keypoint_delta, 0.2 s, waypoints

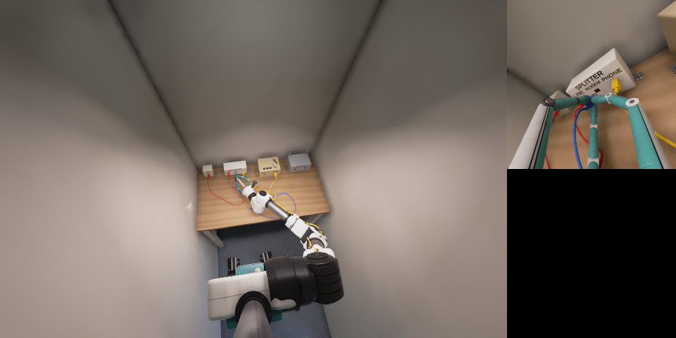R -122 1172 625, -53 25 81, 37 93 -4, 6, tips 0 -9 199, 6 3 196, -8 10 200. Base. Camera 1226, 0 86 51, 100 0 0

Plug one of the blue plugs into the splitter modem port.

R500500501505505502500494502t500510497i496498499m512488495 B500500500
